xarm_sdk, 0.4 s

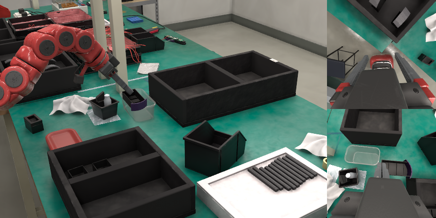R 594 -613 143, 44 -39 -80, -71 -70 -5, 1. L 618 -44 162, 0 0 -100, 0 -100 0, 80. Camera -480 -1108 675, 84 30 -46, 32 -95 -3
right.set_servo_cartesian([594.0, -613.2, 142.7, -176.4, -36.3, -47.6])
right.set_gripper_position(10)
left.set_servo_cartesian([617.9, -43.7, 161.8, -179.9, 0.0, 0.0])
left.set_gripper_position(850)

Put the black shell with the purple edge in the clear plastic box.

right.set_servo_cartesian([707.9, -577.0, 135.0, -177.5, -36.9, -48.3])
right.set_gripper_position(2)
left.set_servo_cartesian([617.8, -43.7, 161.7, -180.0, 0.0, 0.0])
